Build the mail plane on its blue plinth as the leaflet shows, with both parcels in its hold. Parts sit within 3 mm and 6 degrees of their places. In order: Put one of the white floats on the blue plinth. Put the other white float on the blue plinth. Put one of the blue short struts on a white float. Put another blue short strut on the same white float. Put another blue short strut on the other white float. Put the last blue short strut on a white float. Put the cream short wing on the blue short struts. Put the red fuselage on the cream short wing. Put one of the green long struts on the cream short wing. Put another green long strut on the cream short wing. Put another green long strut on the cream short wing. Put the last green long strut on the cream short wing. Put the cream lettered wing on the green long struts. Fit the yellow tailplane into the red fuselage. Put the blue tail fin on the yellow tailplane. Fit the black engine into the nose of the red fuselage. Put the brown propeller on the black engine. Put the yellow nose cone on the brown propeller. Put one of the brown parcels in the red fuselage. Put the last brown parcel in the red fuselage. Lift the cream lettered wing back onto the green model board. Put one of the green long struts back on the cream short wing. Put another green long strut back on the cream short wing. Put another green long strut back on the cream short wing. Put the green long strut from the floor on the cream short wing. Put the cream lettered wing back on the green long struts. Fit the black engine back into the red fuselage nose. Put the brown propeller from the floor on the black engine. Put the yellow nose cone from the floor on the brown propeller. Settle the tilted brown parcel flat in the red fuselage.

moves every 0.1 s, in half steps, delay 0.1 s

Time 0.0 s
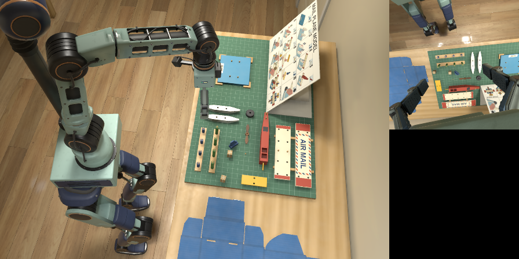C560 R499744424501600500498500600138e415664400

hold
B502502505
B508506516
B517512532
B524518547
B529523559
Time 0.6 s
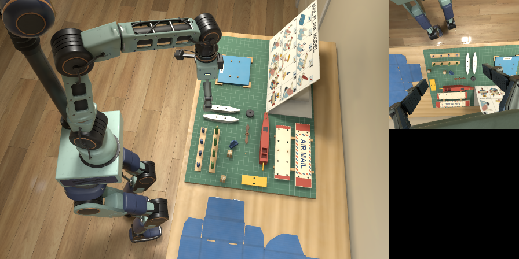C560 R502744434501600500491500600138e419664403

B532525565
B533526567
B532526567
B530524562
B526521554
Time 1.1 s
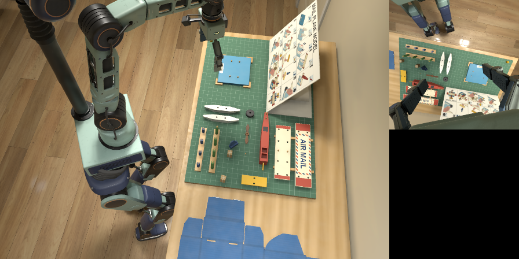C560 R506744476500600500467500594138e433664424

B520516541
B513510525
B505503510
hold
hold
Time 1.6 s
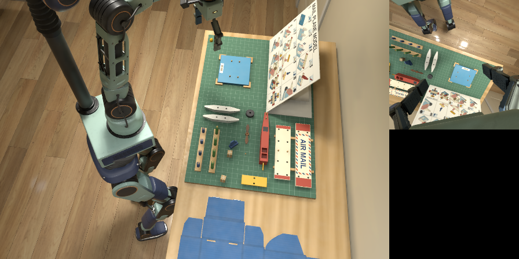C560 R504744494501600499457501590138e438664437

hold
hold
hold
hold
R505512492500502500500
R512530481500504500460
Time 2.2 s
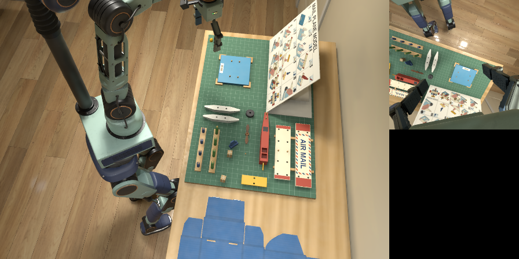C560 R504744494501600500457500590138e438664437

R518558468500512500460
R523582460500522500460
R527598456500528500460
R528608450500532500460
R528608450502534499460
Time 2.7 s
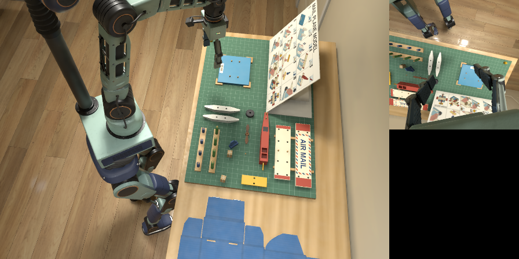C560 R509762485500600500471500596098e442664437

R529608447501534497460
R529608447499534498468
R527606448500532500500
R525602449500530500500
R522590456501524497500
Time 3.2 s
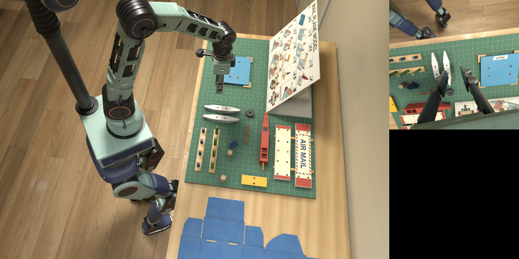C560 R517792471500600500503500600037e456668438

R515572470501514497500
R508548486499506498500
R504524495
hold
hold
